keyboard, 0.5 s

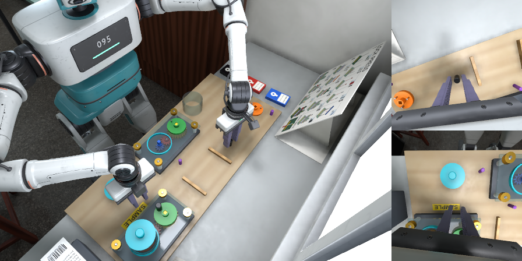R -174 846 321, 0 100 0, 73 0 68, 26. L 129 870 554, 0 100 0, -76 0 -65, 31. Base. Camera 909, 0 82 57, 100 0 0

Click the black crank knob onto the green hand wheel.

L> f2 x31
